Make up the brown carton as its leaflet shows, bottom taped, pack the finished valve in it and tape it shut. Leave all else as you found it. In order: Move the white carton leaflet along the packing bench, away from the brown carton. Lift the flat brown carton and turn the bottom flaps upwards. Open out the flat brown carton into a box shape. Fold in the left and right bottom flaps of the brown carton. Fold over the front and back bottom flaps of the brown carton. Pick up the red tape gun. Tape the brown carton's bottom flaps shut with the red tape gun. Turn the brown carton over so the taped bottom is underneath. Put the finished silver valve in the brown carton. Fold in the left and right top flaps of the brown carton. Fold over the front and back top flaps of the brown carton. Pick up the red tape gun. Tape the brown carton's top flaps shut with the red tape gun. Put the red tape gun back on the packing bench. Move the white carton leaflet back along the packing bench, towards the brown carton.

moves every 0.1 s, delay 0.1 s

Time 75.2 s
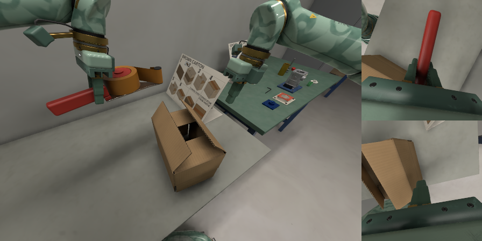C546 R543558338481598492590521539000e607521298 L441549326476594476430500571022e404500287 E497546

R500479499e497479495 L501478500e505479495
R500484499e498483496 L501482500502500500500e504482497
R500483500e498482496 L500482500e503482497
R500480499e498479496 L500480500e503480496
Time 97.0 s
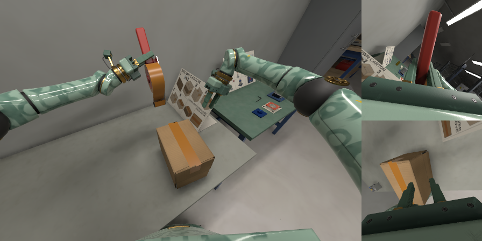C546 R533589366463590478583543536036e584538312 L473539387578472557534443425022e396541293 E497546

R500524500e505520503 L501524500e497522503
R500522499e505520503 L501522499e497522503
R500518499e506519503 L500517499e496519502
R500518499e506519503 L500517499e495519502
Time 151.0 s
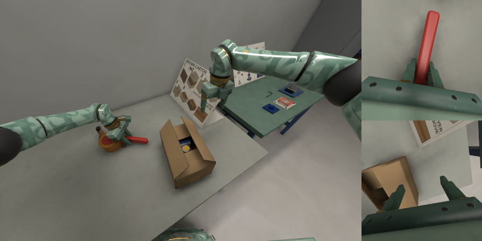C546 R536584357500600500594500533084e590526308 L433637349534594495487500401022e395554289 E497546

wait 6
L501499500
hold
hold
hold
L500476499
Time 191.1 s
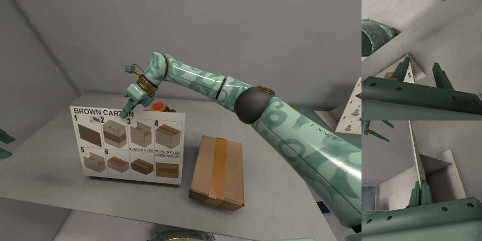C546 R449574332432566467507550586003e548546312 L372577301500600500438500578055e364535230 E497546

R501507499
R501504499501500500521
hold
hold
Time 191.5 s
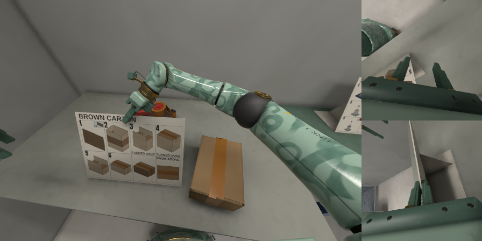C546 R449578332433566468507549587024e548547312 L372577301500600500438500578055e364535230 E497546

hold
R500500500499500500524
hold
R500499499
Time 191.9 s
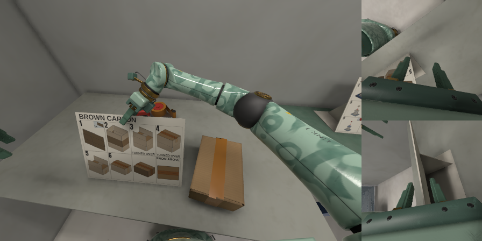C546 R449578332433566467507550586048e548547312 L372577301500600500438500578055e364535230 E497546

hold
R502497500
R512485505
R522472510500500500505
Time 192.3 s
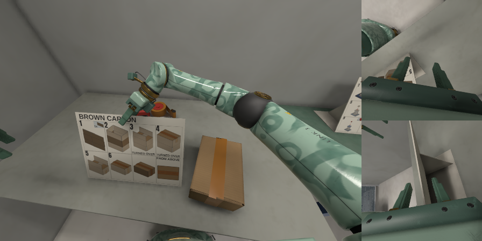C546 R450577332433566467507550586048e550546312 L372577301500600500438500578055e364535230 E497546

R528466513
R531465511
R534465505500500500497
R538466499
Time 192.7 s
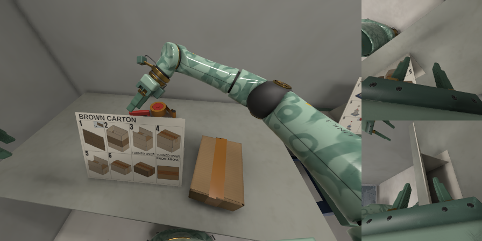C546 R463562337432566468507550586051e560538314 L372577301500600500438500578055e364535230 E497546

R543468494
R545469490
R546469488
R542472488
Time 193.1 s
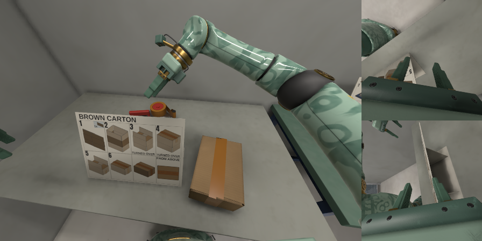C546 R482548334432566468508550586050e578532312 L372577301500600500438500578055e364535230 E497546

R526483492
R509494497
hold
hold
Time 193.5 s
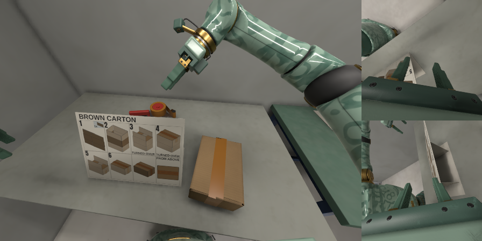C546 R491542332432566468508550586050e584530311 L372577301500600500438500578055e364535230 E497546

hold
hold
hold
hold
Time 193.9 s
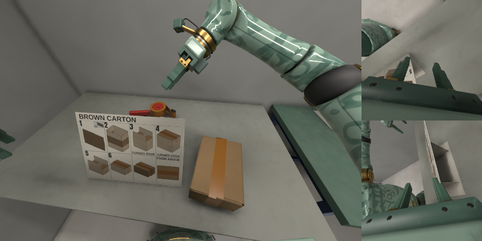C546 R491542332433566467507550586050e584530311 L372577301500600500438500578055e364535230 E497546

hold
hold
hold
hold
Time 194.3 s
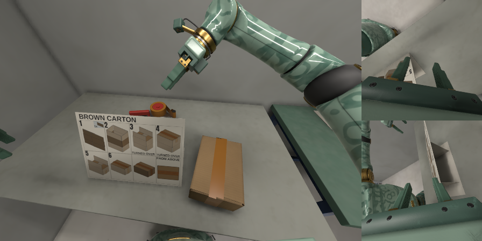C546 R491542332433566467507550586050e584530311 L372577301500600500438500578055e364535230 E497546

hold
hold
hold
hold
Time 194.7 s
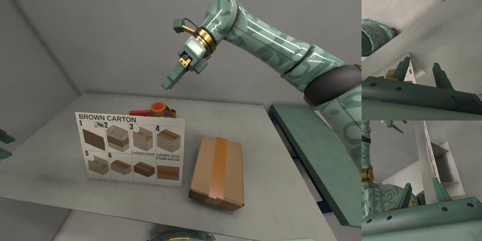C546 R491542332433566467507550586050e584530311 L372577301500600500438500578055e364535230 E497546

done
